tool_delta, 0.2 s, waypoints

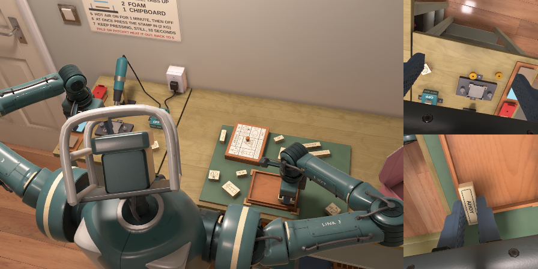R 196 1120 676, 0 100 0, 26 0 96, 16. L -392 945 831, 0 100 0, -96 0 27, 110. Base. Camera 1183, -5 77 64, 100 6 0

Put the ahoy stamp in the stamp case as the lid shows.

R499499511500500500494 B500500500
